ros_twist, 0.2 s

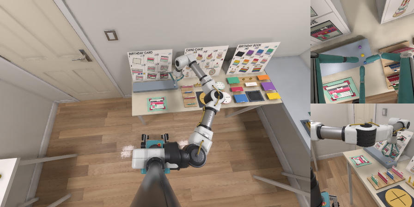R 689 -212 71, 0 0 -100, -69 -73 0, 22, tips 0 -18 168, 15 9 167, -15 9 168. Base. Camera 113 -8 985, 36 0 -93, -2 -100 0

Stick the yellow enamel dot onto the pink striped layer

twist: {linear: {x: -0.001, y: 0.001, z: -0.002}, angular: {x: 0.00, y: 0.00, z: 0.00}}
gripper: {position: 0.022}
thumb: {thumb_x: 0.000, thumb_y: 0.000, thumb_z: 0.000}
index: {index_x: 0.000, index_y: 0.000, index_z: 0.000}
middle: {middle_x: 0.000, middle_y: 0.000, middle_z: 0.000}
cmd_vel: {linear: {x: 0.000, y: 0.000}, angular: {z: 0.00}}
